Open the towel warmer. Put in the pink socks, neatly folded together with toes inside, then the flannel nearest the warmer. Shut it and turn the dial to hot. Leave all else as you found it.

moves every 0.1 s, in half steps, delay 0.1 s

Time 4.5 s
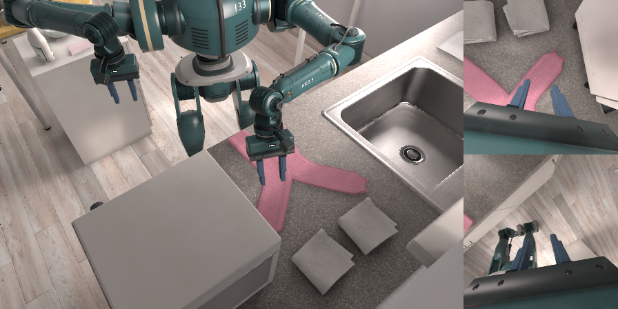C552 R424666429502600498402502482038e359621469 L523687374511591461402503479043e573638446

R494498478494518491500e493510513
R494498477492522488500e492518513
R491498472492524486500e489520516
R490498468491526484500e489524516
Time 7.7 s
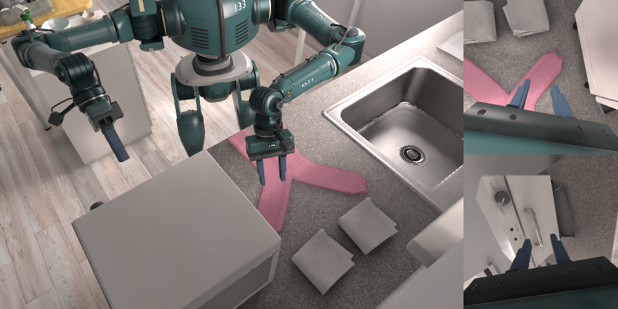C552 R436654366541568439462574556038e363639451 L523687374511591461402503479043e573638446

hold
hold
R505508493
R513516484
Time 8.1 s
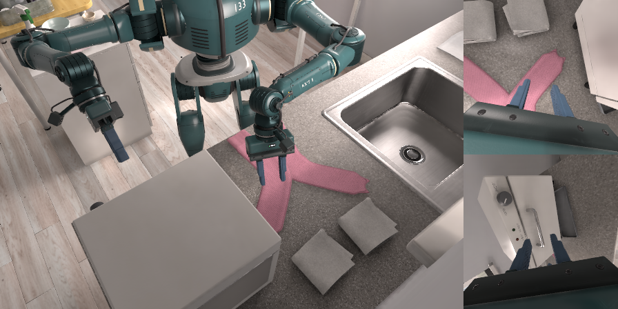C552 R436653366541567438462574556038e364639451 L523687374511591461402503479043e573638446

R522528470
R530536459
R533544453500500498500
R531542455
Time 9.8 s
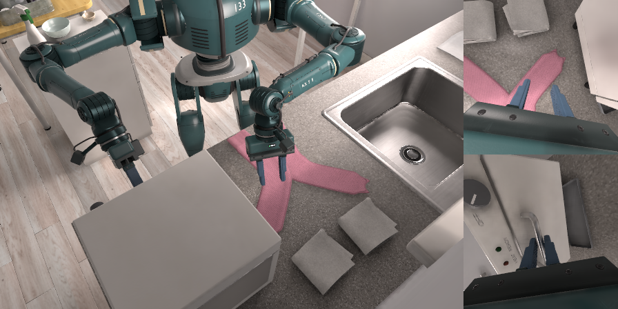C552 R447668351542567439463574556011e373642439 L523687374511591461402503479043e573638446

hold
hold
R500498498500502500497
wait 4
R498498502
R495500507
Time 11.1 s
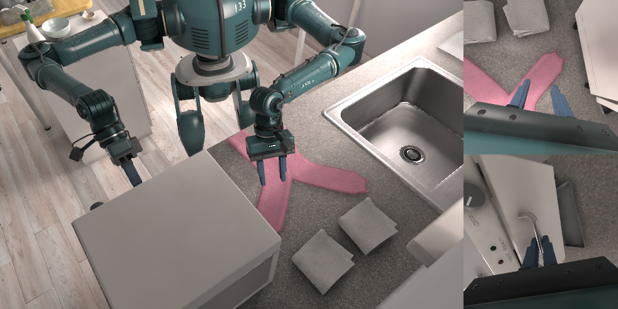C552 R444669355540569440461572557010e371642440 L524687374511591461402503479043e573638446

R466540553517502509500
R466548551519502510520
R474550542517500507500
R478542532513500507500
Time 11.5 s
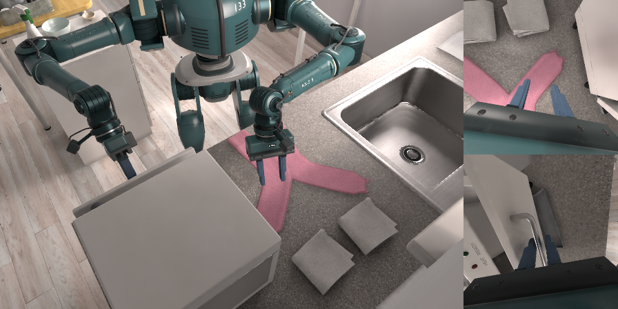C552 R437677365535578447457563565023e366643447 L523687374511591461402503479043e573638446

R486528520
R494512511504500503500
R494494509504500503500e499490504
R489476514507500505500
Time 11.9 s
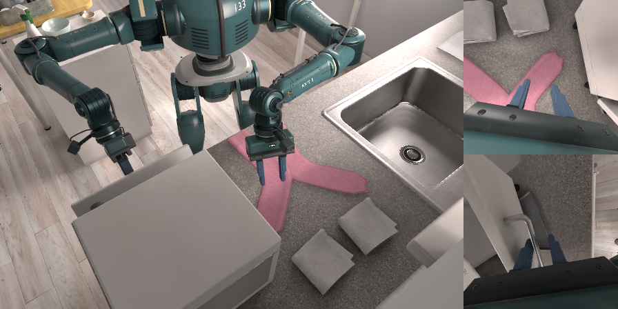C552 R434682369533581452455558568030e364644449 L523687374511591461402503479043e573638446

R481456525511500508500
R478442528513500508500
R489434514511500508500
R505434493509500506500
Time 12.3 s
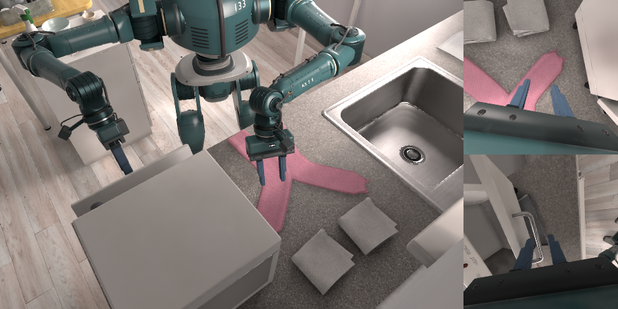C552 R431673374528586458453551572030e364641450 L523687374511591461402503479043e573638446

R520438469
R529446455
R534460449
R534482451e540480461
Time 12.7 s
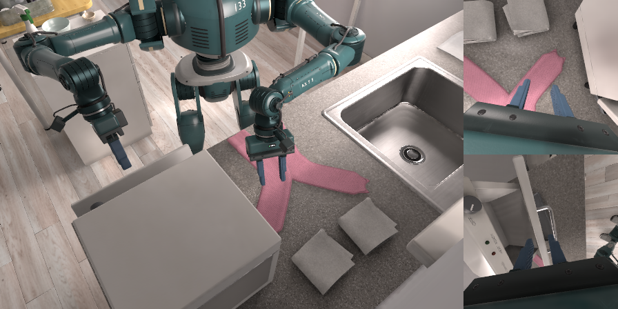C552 R435660367527588461451548573030e370636442 L523687374511591461402503479043e573638446

R528514459
R520540469
R506550491
R492548511
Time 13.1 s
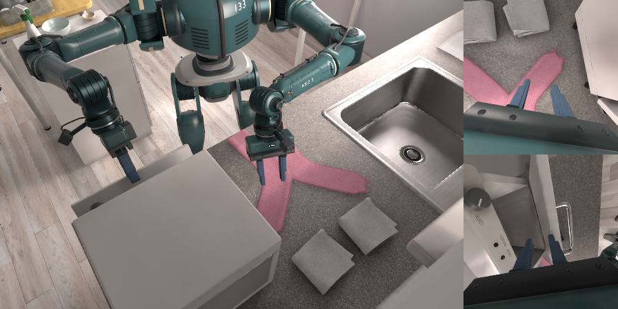C552 R440662360527588460452548573030e377635435 L523687374511591461402503479043e573638446

R484560521
R478548530
R477544536
R480548533
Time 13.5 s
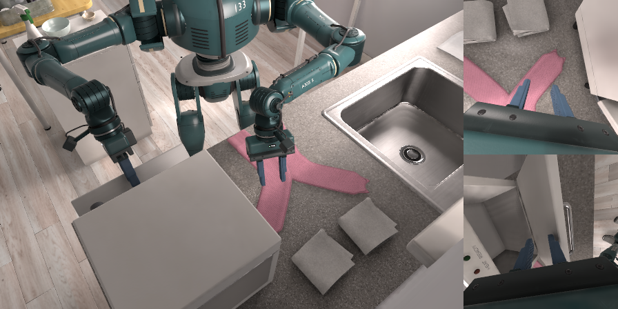C552 R437672364527588460451548573030e372639440 L524687374511591461402503479043e573638446

R485548526
R488546520
R491538515
R492532511
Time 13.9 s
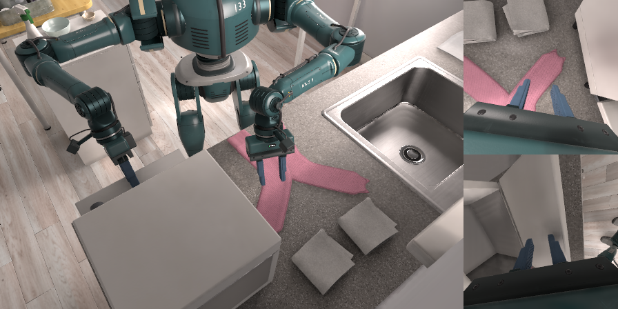C552 R434683370527588460451548573030e367642445 L523687374511591461402503479043e573638446

R495524507
R497514506
R500508502
hold
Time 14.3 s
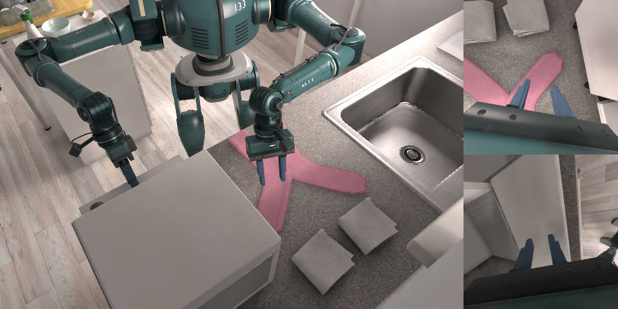C552 R433688372527588460451548573030e366644447 L523687374511591461402503479043e573638446

hold
hold
R504490509
R510478522
R517462540
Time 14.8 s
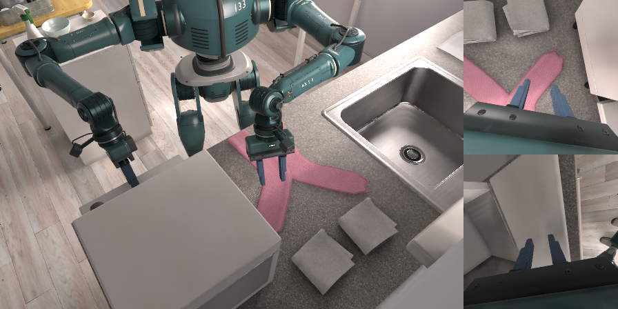C552 R433687372527588460451548573030e366644447 L523687374511591461402503479043e573638446

R526452554500498502512
R541454563501488504500
R554468567502478511500e511480486
R569486568503464517500
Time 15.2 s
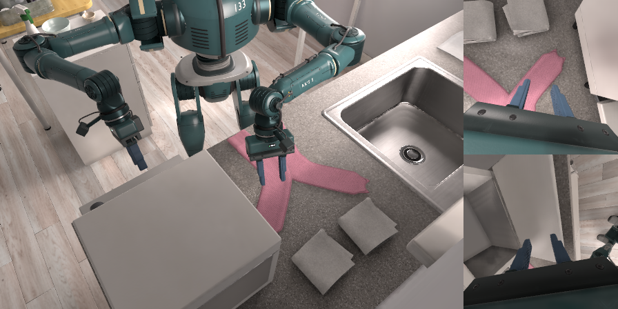C552 R439678383527588461448547571042e365642449 L523687374511591461402503479043e573638446

R581502568504454521500 L500500498
R589512570506446523500 L495506493
R593514570505442525500 L490512486
R591514570505442525500 L486522477
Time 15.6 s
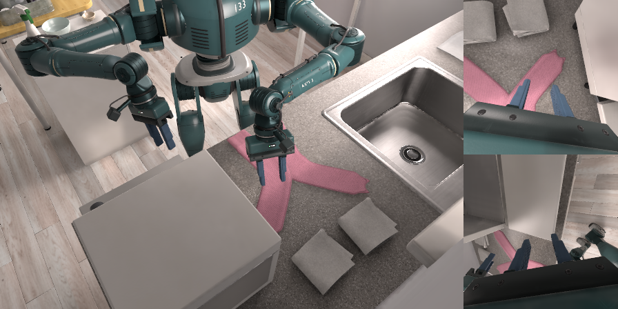C552 R455678397524593471423537552042e373638439 L523687373511591461402503479043e572638446

R587514567506446523500e583474436 L483526470
R584520563506450522500 L480530468
R583530558505452519500 L478530467
R578548551505458517500 L480530468
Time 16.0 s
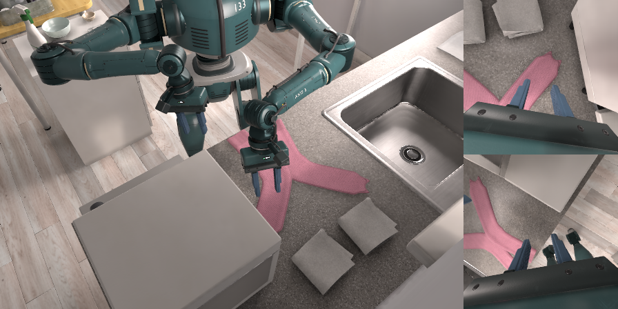C552 R474681411516597483403519518042e391633425 L520693367511591461402503479043e566641443

R577560547503464515500 L480530468
R573566542502468513500 L481526470
R566564537502472511500 L484522475498502500500
R550550528502480509500 L489514484
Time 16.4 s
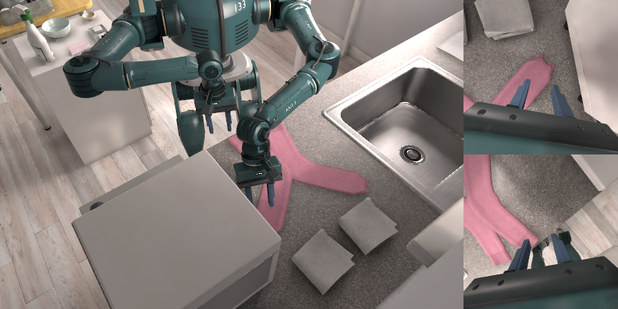C552 R491693421508599489401507491042e412636417 L516699361511592461402503479043e557645440

R534530516501488504500 L494506491
R517514509500494502500 L497502495500500500500
hold
hold
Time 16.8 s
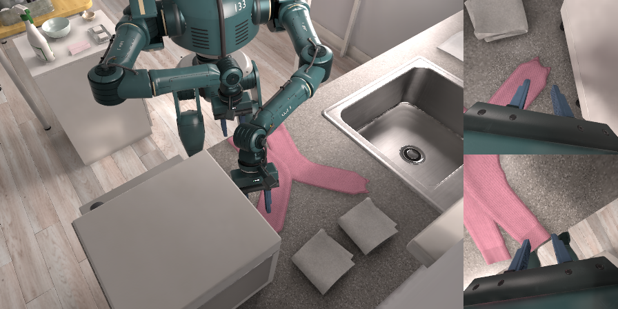C552 R499700426504599491402502480042e423639415 L514701358511591461402503480043e553647440

hold
R502514500 L505512495
R508538501 L511536484
R510552502 L512548480
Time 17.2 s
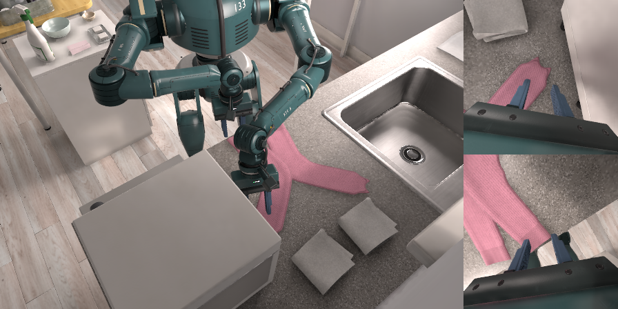C552 R499702426504599490402502480042e423640414 L515702357511591461402503480043e553647440

R508544501 L510542481
R506528503 L506528489
R504516501 L503516493
R500510500 L503512496
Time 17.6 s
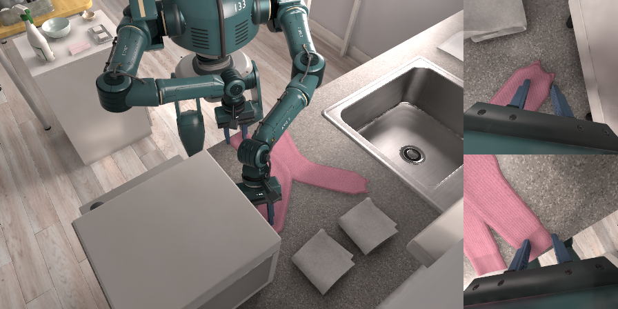C552 R500711426504599490402502480042e426645414 L516710354511591461402503480043e549652440

R500510498500500498500
R500510498
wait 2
R500508498
R500508498500500500493 L502512498502502502493
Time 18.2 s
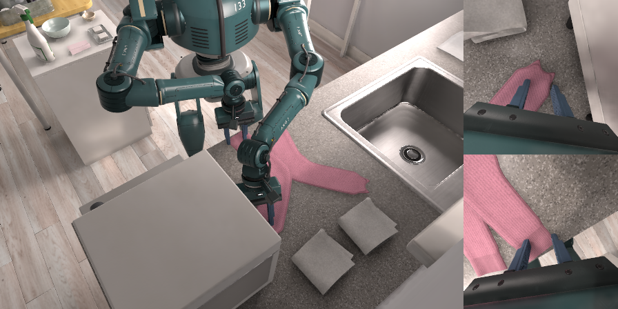C552 R500711426505599490402503480042e426645414 L516710354511591460402503480043e549652440

hold
L500510500502500502493
R500508498500500498493 L498512500502500500493
L498512500502500500493
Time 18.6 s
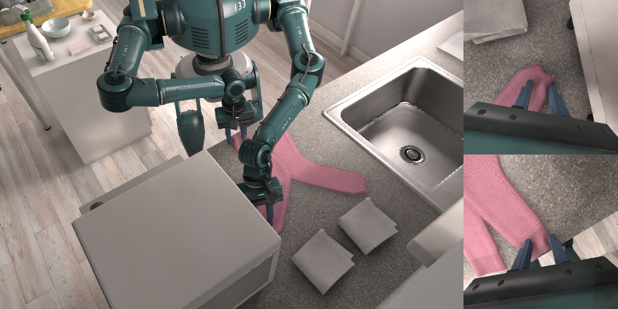C552 R501711426504599490402502480031e426645414 L517710354511591460402503480029e549652440

R498508500500500500493 L498512500500500502493
L498512500500500502493
R500508500502500500493 L498512500502500502493
L498512500502500502493
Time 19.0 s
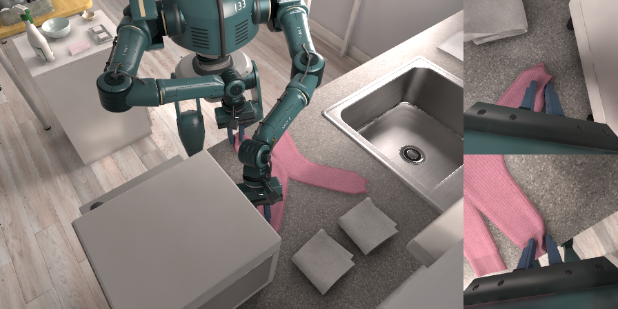C552 R500711426505599490402502480017e426645414 L517710354511591460402503480016e549652440

R500508498500500498495 L496512499502500502494
L498514502502500502496
R498508498500500500497 L498514502502500502497
hold
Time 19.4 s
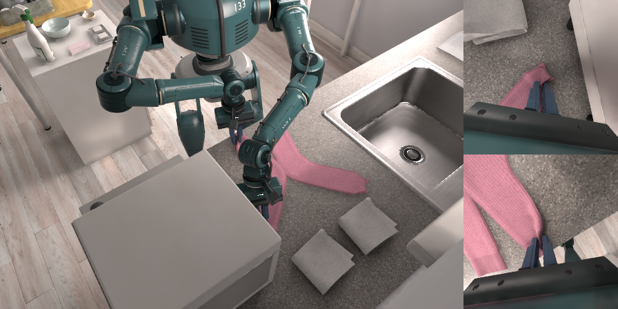C552 R501711426505599490402503480006e426646414 L517710354511591460402503480004e549652440

R498508498502500500497 L498514502502500500497
hold
hold
hold
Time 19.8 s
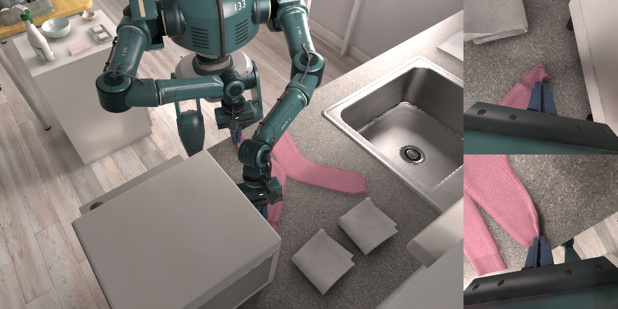C552 R501711426505599490402503480003e426646414 L517710354511591460402503480003e549652440

hold
R500502500500500502504 L500506502502502502504
R502492500 L502498502
R508474501499500504500 L506482503503500505500
R512456502499500504500 L509462504
R512448500499498504500 L515450505501498504500
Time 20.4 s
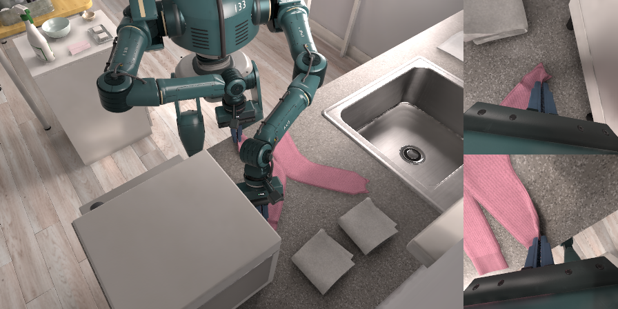C552 R501709426504599490402502480004e427644414 L517708354509591461402502480003e551652440

R509448498499494504500 L523450506499494504500
R506446491500488502500 L531448506500488502500
R504444489500482502500 L538446505500482500500
R501444486500478500500 L542444506502478500500
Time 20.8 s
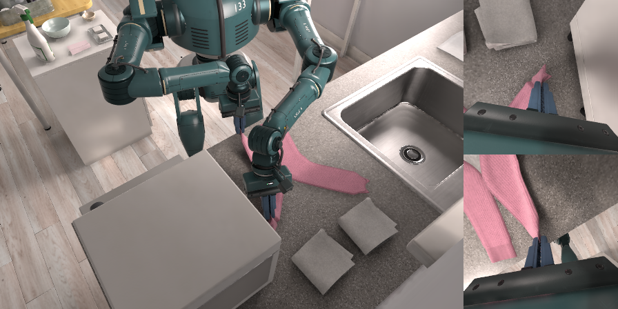C552 R503697426502599490403500476004e429638414 L522698355509592461403499476003e557647440

R501446486500476500500 L548446507502476500500
R501448482500476502500 L551448508500474500500e521466506
R503450482498474502500 L557452509498474502500
R505462483497476504500 L561464510497476504500
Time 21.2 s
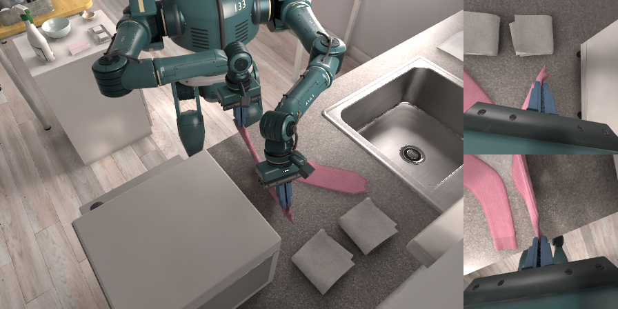C552 R504686423504599490408499460004e428633415 L532686357515592464408499460003e561640441

R508478481497478506500 L565476510497476506500
R512486482497478507500 L567486511495478507500
R514488482495476507500 L569488511494478509500
R513490484495478507500 L569490511494478509500
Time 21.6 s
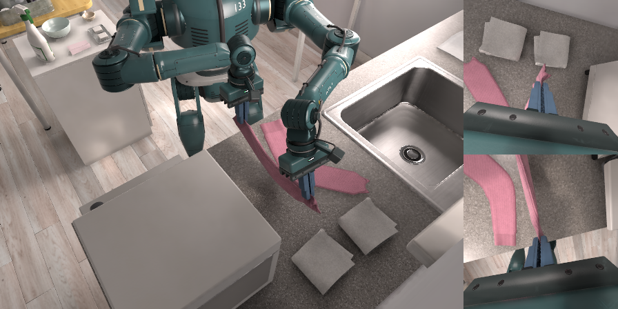C552 R505680419502599489417496445004e430630416 L545680359518591464417494445003e570638445

R509490483495480505500 L567490511495478507500e545496523
R508492487495484503500 L551494508497484506500e533492520
R506496491498490502500 L531496506497490504500
R503500496500494502500 L514498503500494502500
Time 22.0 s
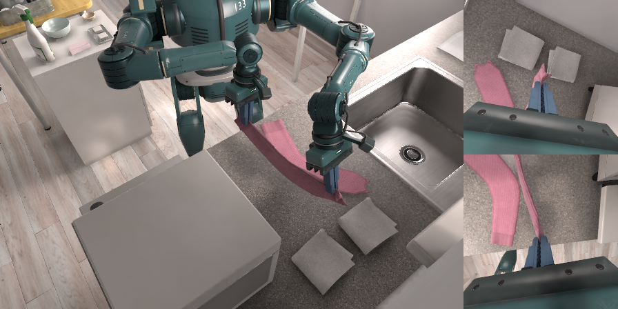C552 R507677416500599486426490433004e433628416 L558678361518591463426488434003e580637449

R500498498
hold
hold
L500502500
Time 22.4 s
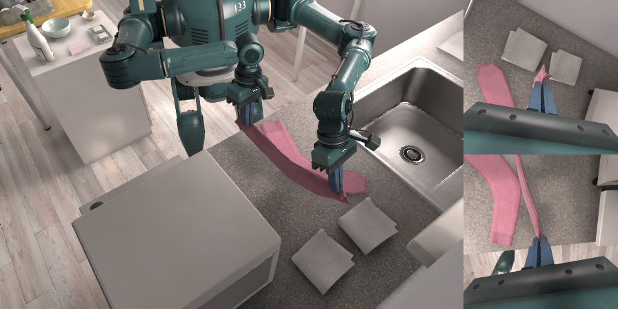C552 R508677415499599485428489432004e434628416 L560678362518591463428487432003e580637450

hold
hold
R500504500498500502500 L500502502495500503500
R500508502495500505500 L499506504493500507500
R499516504488500512500 L503512505485498514500
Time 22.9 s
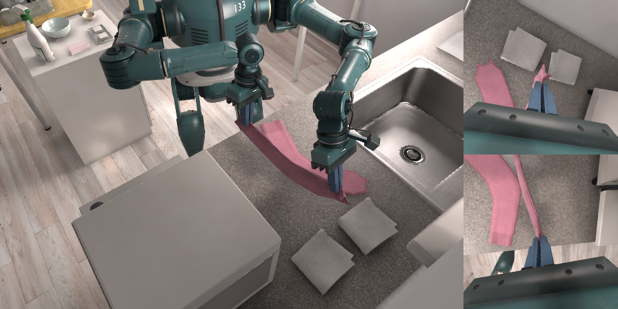C552 R508678415499599484428488432004e434628416 L560678362517591461428485432003e581637450

R501522504485498517500 L503516507480498521500
R505524507483498517500 L506518511477498524500
R508522512483500515500 L511520516477498522500
R515522519485500514500 L517520519480500519500
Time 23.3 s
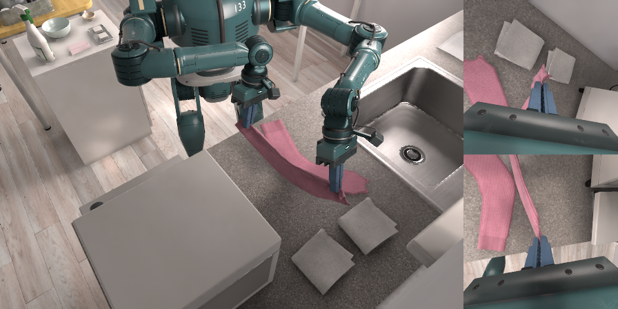C552 R508682417488596474430473434004e440627417 L561682364505586449432465435003e591642457

R522522524487500514500 L522520524483500517500
R528524526490500512500 L527522528485500515500
R530528526492500509500 L529528528489500514500
R527530528493500507500 L528532526492500511500
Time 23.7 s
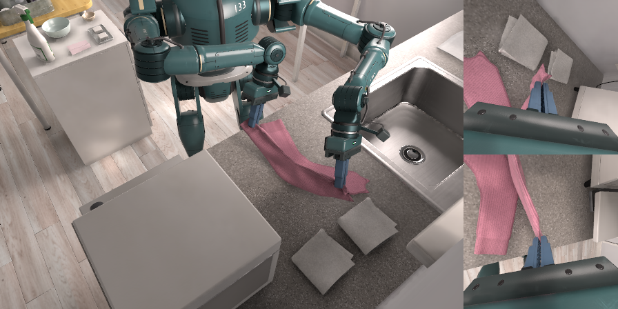C552 R513687422479591466433461437004e452627420 L566686369496579439438450440003e602648468

R526530525495500505500 L526532525492500509500
R524532523495500505500 L526530525493500507500
R524532523495498505500 L524530523495500505500
R523530521 L523530521497500506500
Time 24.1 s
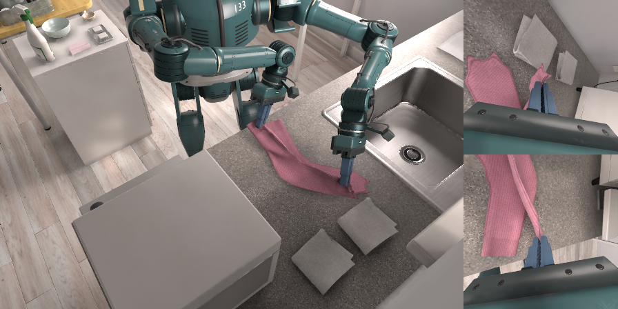C552 R519694427475589462435455439004e462630423 L572693374491575434441443443003e608653477

R521530520498500502500 L521530520497500506500
R521530520498500502500 L521532520495500503500e514504531
R521530520497500504500 L521532520495500503500
R519526518 L521526518
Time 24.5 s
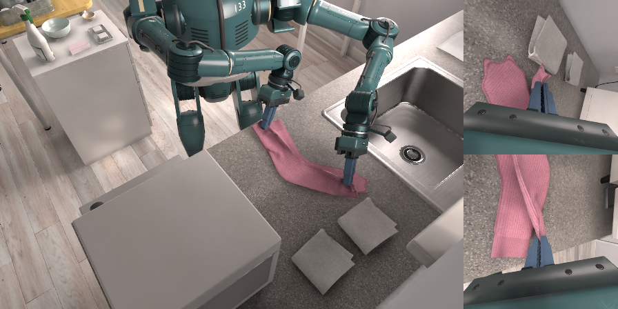C552 R523700431473588460436453439004e469633426 L576699378489573432442440445003e611655484

R517524517 L517524517
R515518515 L515520515
R515516515 L514516513
R515514515 L516514513
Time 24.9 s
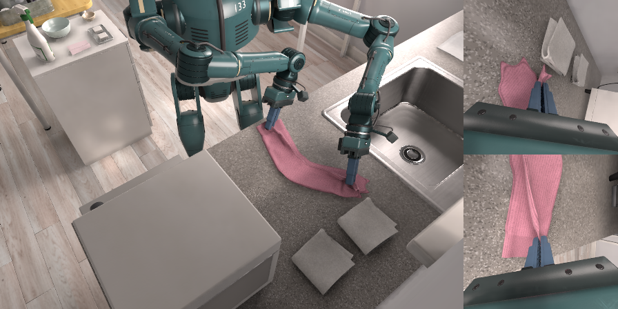C552 R527705434473587459436452440004e475637429 L580704382488572432443439445003e613656489

R514514515 L514514513
R510510510 L510510510
R505508505 L505508507
hold
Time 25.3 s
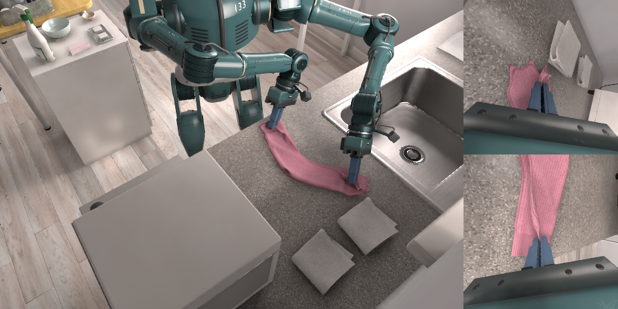C552 R529707437473587460437452439004e478639431 L582706384488572432443439445003e614657492

L502502500
hold
R502500500
hold
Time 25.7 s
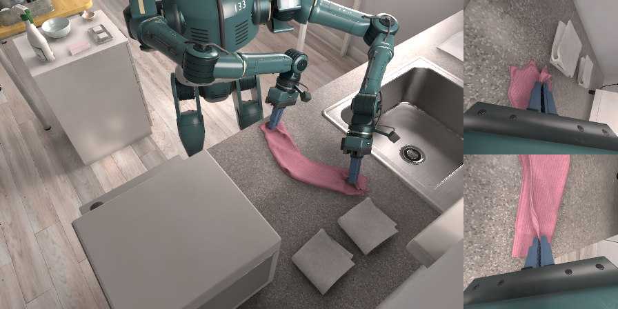C552 R529708437473587460436452439004e478639432 L582707384488572432443439445003e614657492

hold
R500494502 L500494502500500502500
R502488502 L500488502
R503480505503500496500 L504480503
